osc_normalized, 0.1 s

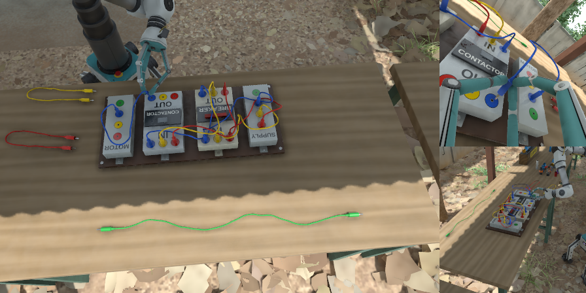R 668 -217 98, 49 -79 -36, -80 -57 18, 6, tips 0 -16 198, 5 3 198, -6 3 198. Base. Camera 1236 -495 876, -30 32 -90, 76 65 -2

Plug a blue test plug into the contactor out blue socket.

[0.002, 0.000, -0.013, 0.000, 0.000, 0.000, 1.00, 0.000, 0.000, 0.000, 0.000, 0.000, 0.000, 0.000, 0.000, 0.000, 0.000, 0.000, 0.000]
